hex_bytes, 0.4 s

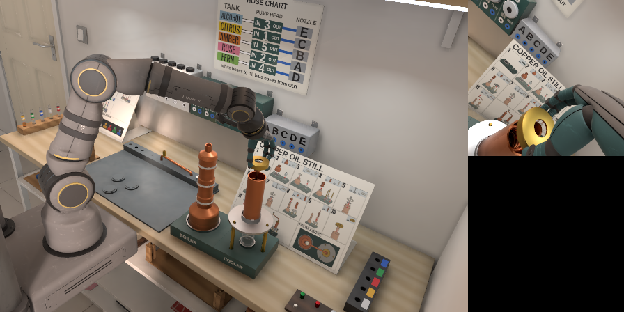R 111 483 843, 0 100 0, 72 0 70, 53, tips 12 6 105, 20 71 105, 6 71 105. Base. Camera 1590, 4 49 87, 100 -9 0

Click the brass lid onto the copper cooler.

7FB7FD86A81A80080188A80E801800800800800800800800800800800
